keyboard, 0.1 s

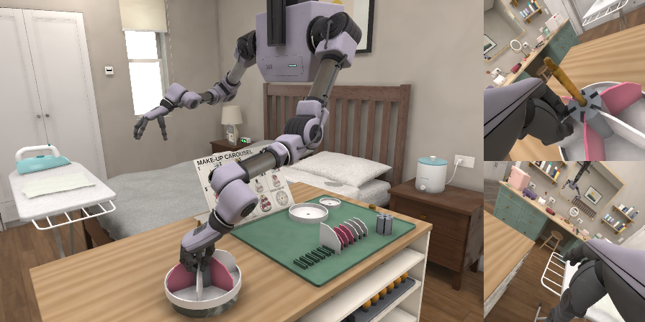R -388 258 1371, -14 98 -13, -83 -19 -53, 96, tips 15 -12 123, 26 105 124, 5 106 125, -16 106 122, -40 102 103. L -129 485 752, -4 100 2, 100 4 -3, 3, tips 14 -37 124, 21 -55 126, 5 -55 125, -12 -42 56, -28 -40 51. Base. Camera 603, -1 26 96, 100 4 0

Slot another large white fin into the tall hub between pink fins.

L> d1 r10 z10 thumb 0 2 0 index 1 -3 0 middle 0 -2 0 ring 0 0 2 little 0 0 1
